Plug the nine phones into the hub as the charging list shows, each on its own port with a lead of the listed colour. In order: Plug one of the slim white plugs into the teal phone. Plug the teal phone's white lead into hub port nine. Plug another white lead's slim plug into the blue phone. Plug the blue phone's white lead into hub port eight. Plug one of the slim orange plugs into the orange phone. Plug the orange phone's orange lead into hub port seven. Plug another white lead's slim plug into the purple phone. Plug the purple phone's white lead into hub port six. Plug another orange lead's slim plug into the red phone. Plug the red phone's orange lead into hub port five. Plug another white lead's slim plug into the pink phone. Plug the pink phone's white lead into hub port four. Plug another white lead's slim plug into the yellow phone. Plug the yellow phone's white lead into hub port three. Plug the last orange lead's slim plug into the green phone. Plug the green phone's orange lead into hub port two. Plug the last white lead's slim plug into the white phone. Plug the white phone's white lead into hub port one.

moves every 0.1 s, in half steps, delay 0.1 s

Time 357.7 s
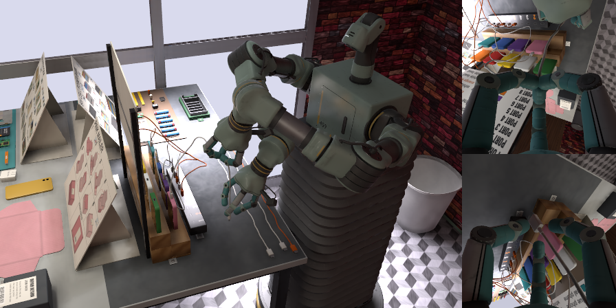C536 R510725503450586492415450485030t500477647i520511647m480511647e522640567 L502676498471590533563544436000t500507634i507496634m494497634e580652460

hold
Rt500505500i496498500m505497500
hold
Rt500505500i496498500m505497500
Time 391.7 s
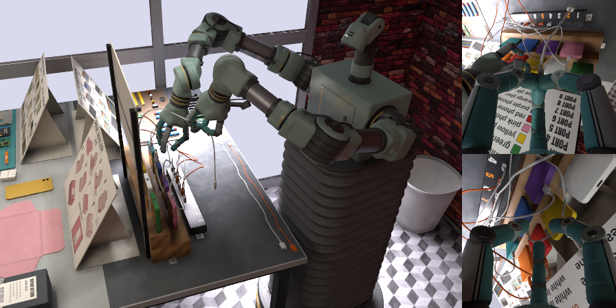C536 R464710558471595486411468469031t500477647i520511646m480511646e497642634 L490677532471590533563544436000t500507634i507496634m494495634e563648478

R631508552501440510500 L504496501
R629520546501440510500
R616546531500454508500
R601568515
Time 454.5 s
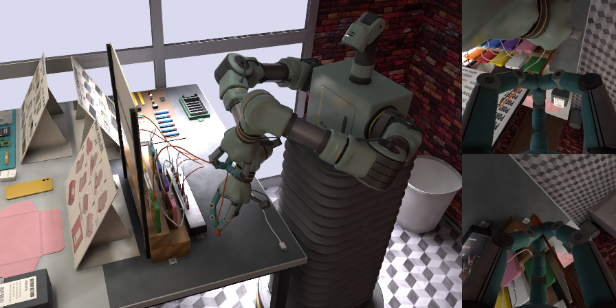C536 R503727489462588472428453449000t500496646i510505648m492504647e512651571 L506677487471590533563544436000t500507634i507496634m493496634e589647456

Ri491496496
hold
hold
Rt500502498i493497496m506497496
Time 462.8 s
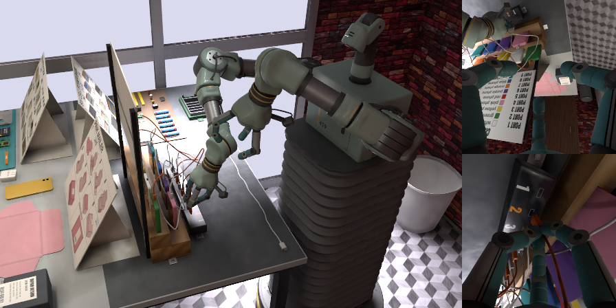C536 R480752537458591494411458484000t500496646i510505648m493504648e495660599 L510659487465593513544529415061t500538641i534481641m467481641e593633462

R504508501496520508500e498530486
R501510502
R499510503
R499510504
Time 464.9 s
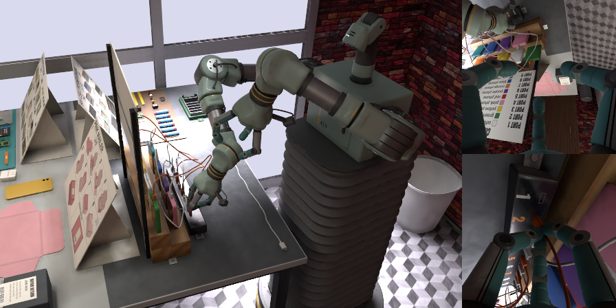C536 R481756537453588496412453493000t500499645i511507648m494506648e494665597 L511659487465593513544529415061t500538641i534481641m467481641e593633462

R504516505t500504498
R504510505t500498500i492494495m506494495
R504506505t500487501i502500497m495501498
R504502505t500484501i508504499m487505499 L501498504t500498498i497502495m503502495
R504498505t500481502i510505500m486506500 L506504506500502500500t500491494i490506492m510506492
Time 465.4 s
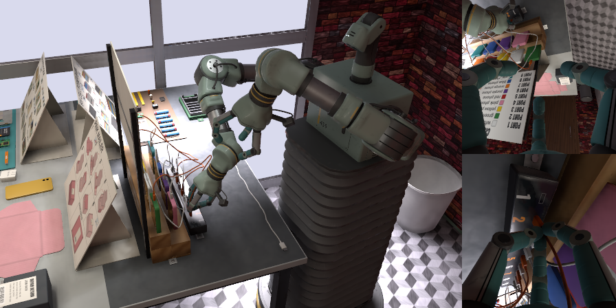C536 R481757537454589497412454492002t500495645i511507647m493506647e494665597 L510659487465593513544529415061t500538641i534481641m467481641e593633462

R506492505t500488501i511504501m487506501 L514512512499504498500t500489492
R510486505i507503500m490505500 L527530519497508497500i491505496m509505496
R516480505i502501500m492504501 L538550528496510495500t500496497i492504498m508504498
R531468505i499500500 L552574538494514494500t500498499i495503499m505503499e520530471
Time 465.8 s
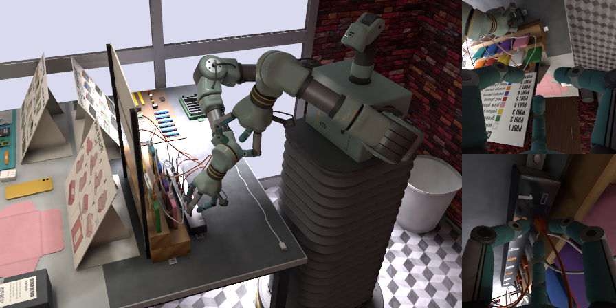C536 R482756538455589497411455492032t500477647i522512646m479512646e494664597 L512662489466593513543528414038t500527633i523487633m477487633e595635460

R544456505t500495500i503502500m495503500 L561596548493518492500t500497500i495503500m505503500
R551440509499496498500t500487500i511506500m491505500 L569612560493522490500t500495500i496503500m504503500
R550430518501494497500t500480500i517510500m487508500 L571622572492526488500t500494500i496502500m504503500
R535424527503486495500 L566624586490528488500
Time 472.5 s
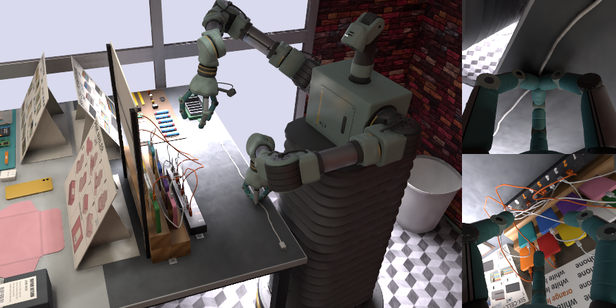C536 R484697577483597483431476432069t500458647i537521647m464521647e504640657 L534772564500600500488500401000t500507634i507496633m494496633e546688499

Rt500512500i490494500m511494500 L521418452503508510500
Rt500512500i489494500m511494500 L528398435504510513500
Rt500503499i497498499m503498499 L532382421505512515500e549402407
Rt500506498i492495497m508495497 L536370414505514517500
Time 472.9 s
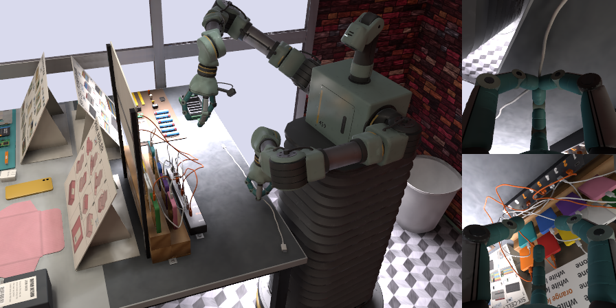C536 R484697577483597483431475432042t500472647i526515647m475514647e504640657 L537762558496600501485501401000t500507634i507496633m493496633e549681492

Rt500501500i499499500m501500500 L537366409505516517500
Rt500504499i496498499m504498499 L537362409503516518500
Rt500506499i494497498m506496498 L535364418503514518500
Rt500499500i500500501m499500500 L533364429503514516500e606406417
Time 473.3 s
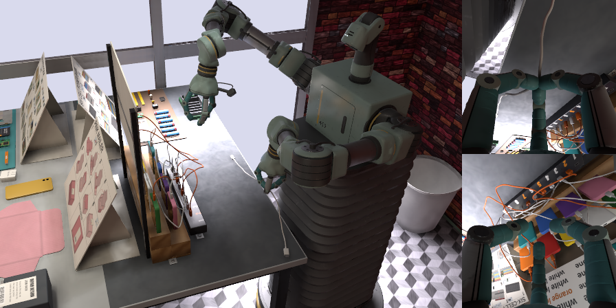C536 R484697577483597483431475432032t500476646i521512646m480512646e504640657 L541741545486599505477502403000t500507634i507496633m493496633e560664475

Rt500501500i498499500m502499500 L525364446505512515500e603412435
Rt500498501i502501502m497502502 L519364461504510513500
Rt500502500i499499500m502499500 L514364471502508514500
Rt500505499i495497498m506497498 L512366477502506514500
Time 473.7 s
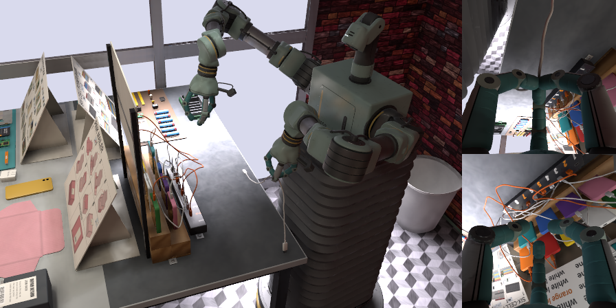C536 R484697577483597483431475432028t500478646i519511646m482511645e504640657 L545720535478597509470502405000t500507634i507496633m493496633e576650464

Rt500499501i501501501m499501501 L510374484502506512500
Ri502501501 L509384489503506510500
L508396493502504508500
L505402496502504508500
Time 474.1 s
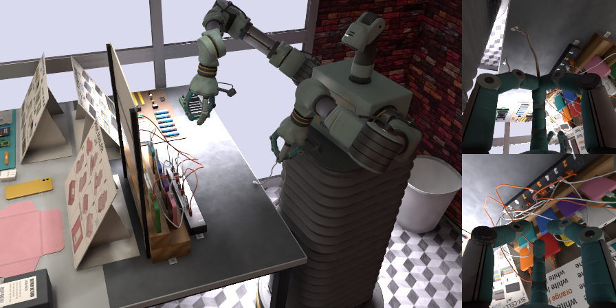C536 R484697577482597483431475432028t500478646i519511646m482511646e504640657 L546698532471595511467500406000t500507634i507496633m493496633e590638460

L499404496500504508500
L494406494500504506500
L479408488500504506500e531464507
L467410481502504508500
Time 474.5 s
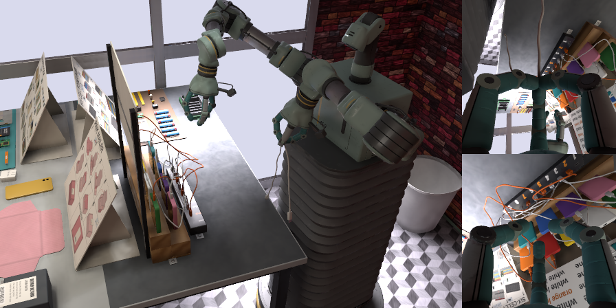C536 R484697577482597483431476432030t500477647i520511646m481511647e504640657 L546683531467594512465500406000t500507634i507496633m493496633e596631461

L449416472500504508500
R504498499 L437424465500504508500
R509500495 L429430459500504508500
R515504487 L426432458500504508500
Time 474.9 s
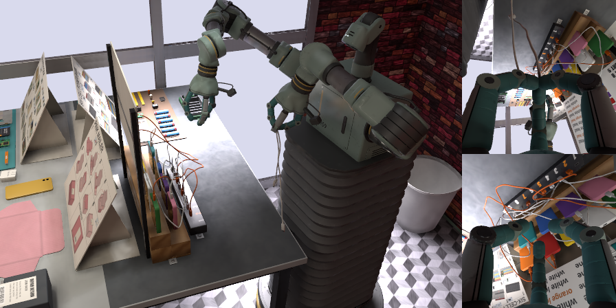C536 R484697577482597483431475432030t500477647i520511646m481511647e504640657 L539671527464593513463499407000t500507634i507496633m493496633e598629462

R528510475499500503500 L424432457500504508500
R543518457497502503500 L424432457501504510500
R561526439495502504500 L423434455501504510500
R575536424495504506500 L426434456501504510500
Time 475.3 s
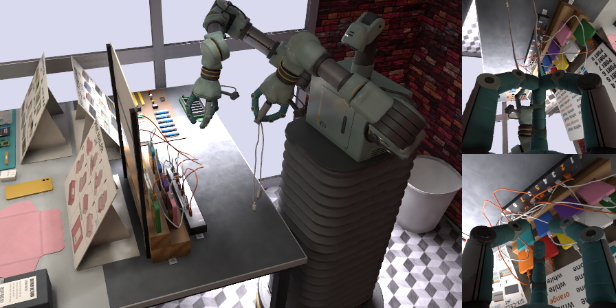C536 R487698574482597482431475432030t500477647i520511646m481511647e504639654 L526661521461591515460498408000t500507634i507496633m493496633e597627464

R586548413494504506500 L428438457500504508500
R589562408494504506500 L436442461500502508500
R580574414492504507500 L449454470500502506500
R567582427492504507500 L464466480
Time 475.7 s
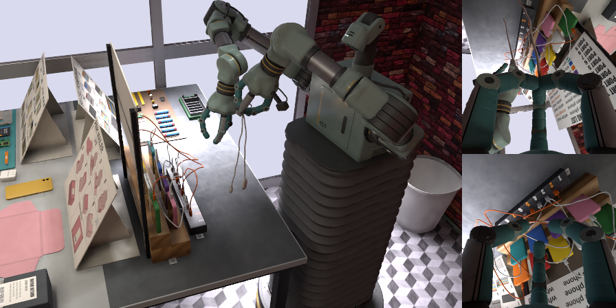C536 R501707559477595480430470435030t500477647i520511646m481512647e501636636 L513650513457589516458497409000t500507634i507496633m493496633e592624469

R551590442492504507500
R538594455494504506500
R527592466493504504500
R520582475e475564445 L501496502
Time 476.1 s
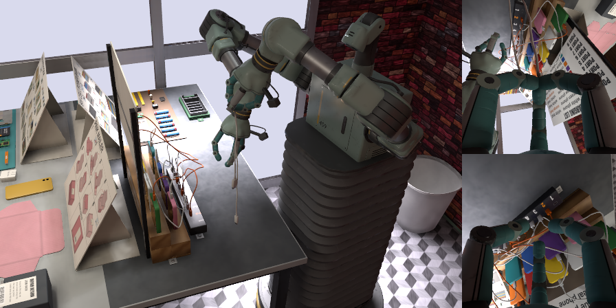C536 R508720550474594478430466437030t500477647i520511646m481512647e498639624 L509647511457589517458496409000t500507634i507496633m493496633e591624470

R514564483495502504500 L503496501501500502500
R507544489
R505524494
hold
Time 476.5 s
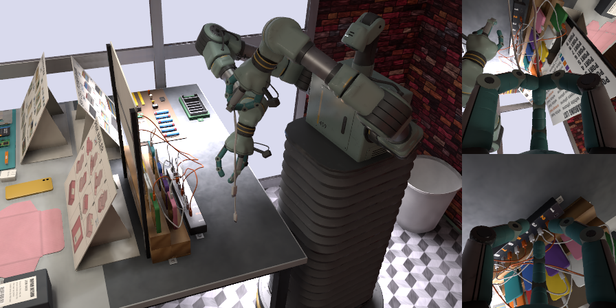C536 R510732546472593476430463439030t500477647i520511646m481512647e495648615 L509647511456588517458496409000t500507634i507496633m493496633e591624470

L503498501
hold
hold
hold
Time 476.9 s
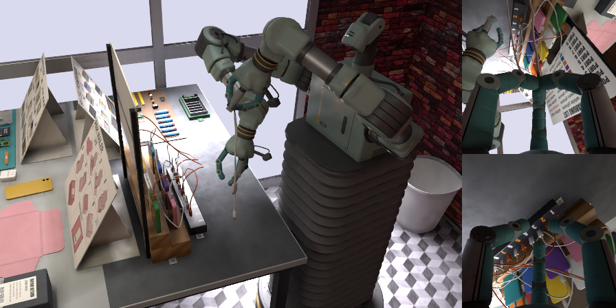C536 R510733546471593475430462440030t500477647i520511646m481512647e495648615 L509647511456588517458496409000t500507634i507496633m493496633e591624470

hold
R501498504 L501498504
L502498506
R501498504
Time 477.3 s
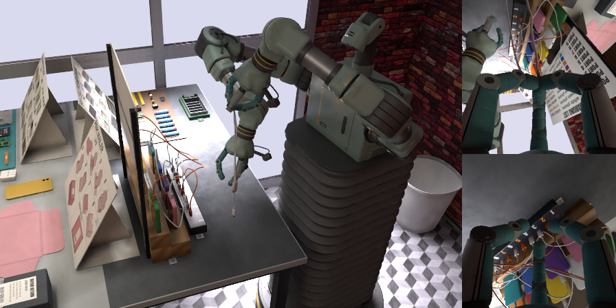C536 R510733546471593475430462440030t500477647i520511646m481512647e495648615 L509647511456588517458496409000t500507634i507496633m493496633e591624470

hold
hold
hold
hold
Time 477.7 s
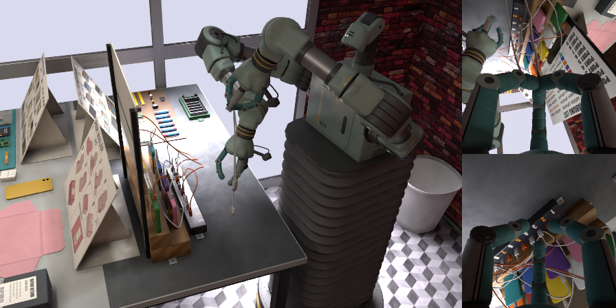C536 R510733546471593475430462440030t500477647i520511646m481512647e495648615 L509647512456588517458496409000t500507634i507496633m493496633e591624470

hold
hold
hold
hold
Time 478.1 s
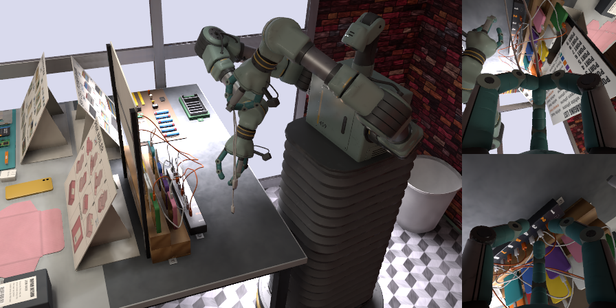C536 R510733546471593475430462440030t500477647i520511646m481512647e495648615 L509647512456588517458496409000t500507634i507496633m493496633e591624470

hold
hold
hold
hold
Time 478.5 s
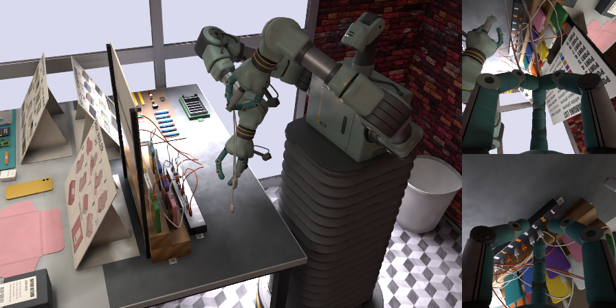C536 R510733546471593475430462440030t500477647i520511646m481512647e495648615 L509647512456588517458496409000t500507634i507496633m493496633e591624470

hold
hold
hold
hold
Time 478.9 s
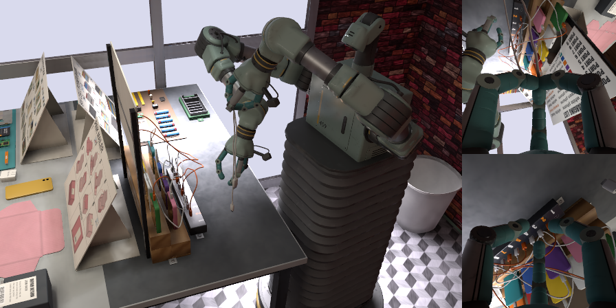C536 R510733546471593475430462440030t500477647i520511646m481512647e495648615 L509647512456588517458496409000t500507634i507496633m493496633e591624470

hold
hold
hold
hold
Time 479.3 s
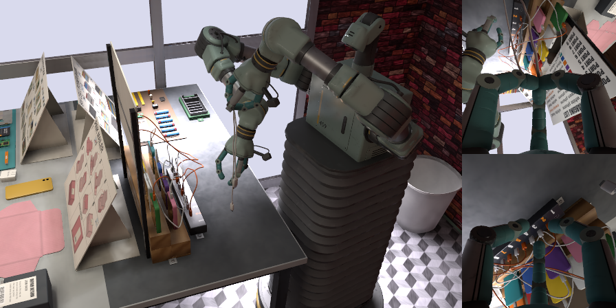C536 R510733546471593475430462440030t500477647i520511646m481512647e495648615 L509647512456588517458496409000t500507634i507496633m493496633e591624470

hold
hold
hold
R506496494
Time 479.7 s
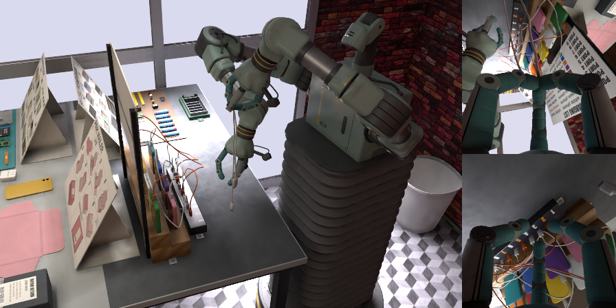C536 R510733546471593475430462440030t500477647i520511646m481512647e495648615 L509647512456588517458496409000t500507634i507496633m493496633e591624470

R512496484
R522494464501500497500
R535492443503502497500
R548490418505502494500
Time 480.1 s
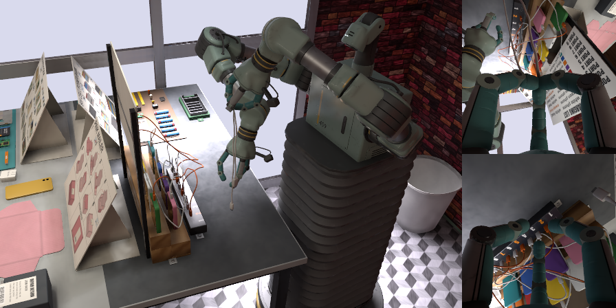C536 R512733542472593476429463439030t500477647i520511646m481512647e496647609 L509647512456588517458496409000t500507634i507496633m493496633e591624470

R553490402
R536494401497502503500
R513498412490502509500
R487500431484502517500
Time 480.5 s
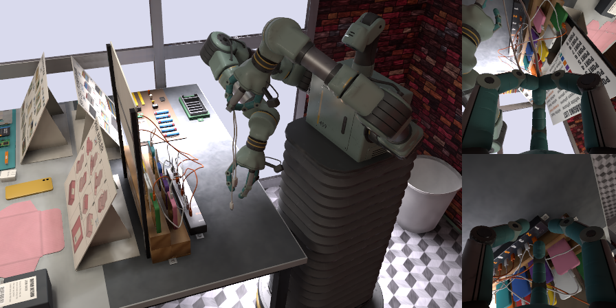C536 R518732528472593477429464440030t500477647i520511646m481512647e500645596 L509647511456588517458496409000t500507634i507496633m493496633e591624470

R471502448481500520500
R468502466483500518500
R475502479485500513500
R484500490490500509500
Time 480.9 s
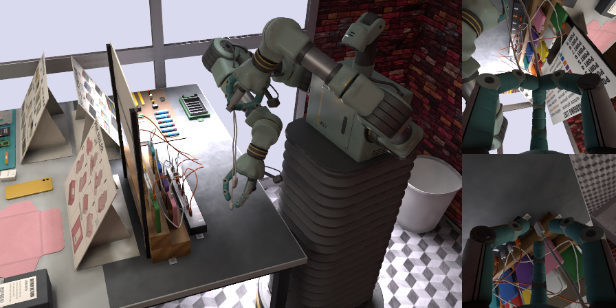C536 R514732519463587469433451444030t500477647i520511646m481512647e502648589 L509647511456588517458496409000t500507634i507496633m493496633e591624470

hold
R500498500
hold
hold
